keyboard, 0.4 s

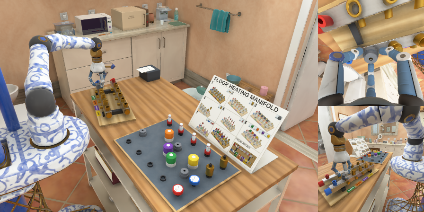R -360 698 1399, -2 100 0, -45 -1 -90, 44, tips 0 -30 146, 26 15 147, -26 15 146. Base. Camera 801, 1 52 85, 100 -1 0

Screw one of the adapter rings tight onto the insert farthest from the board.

> a1 r4 i1 q41 x1
